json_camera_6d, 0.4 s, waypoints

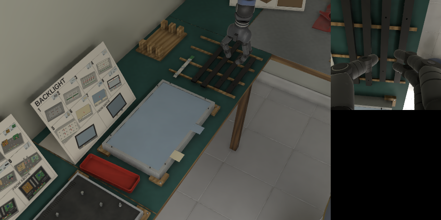R 317 -247 1858, -4 66 75, 84 43 -33, 33, tips 0 -29 176, 15 27 178, -15 27 178. Base. Camera 1304, 0 -68 -74
{"arm": {"position": [0.317, -0.247, 1.858], "rotation": [0.537, -0.621, 0.570, 0.842, 0.429, -0.327], "gripper": 0.033, "thumb": [0.000, -0.029, 0.176], "index": [0.015, 0.027, 0.178], "middle": [-0.015, 0.027, 0.178]}, "base": [0.000, 0.000, 0.000]}

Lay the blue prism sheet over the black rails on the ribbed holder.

{"arm": {"position": [0.320, -0.248, 1.851], "rotation": [0.537, -0.623, 0.569, 0.842, 0.433, -0.322], "gripper": 0.033, "thumb": [0.000, -0.029, 0.176], "index": [0.015, 0.027, 0.178], "middle": [-0.015, 0.026, 0.178]}, "base": [-0.084, 0.028, 0.001]}
